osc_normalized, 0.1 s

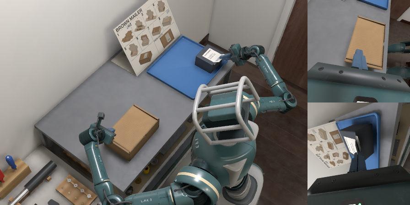R 253 -625 100, 79 4 -61, -61 11 -78, 0. L 518 82 143, -5 -71 -70, -100 9 -1, 0. Base. Camera -81 859 1666, 27 -53 -80, -88 -47 2

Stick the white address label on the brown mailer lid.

[0.000, 0.000, 0.040, 0.000, 0.000, 0.000, 1.00, 0.000, 0.000, 0.000, 0.000, 0.000, 0.000, 1.00, 0.000, 0.000, 0.000]
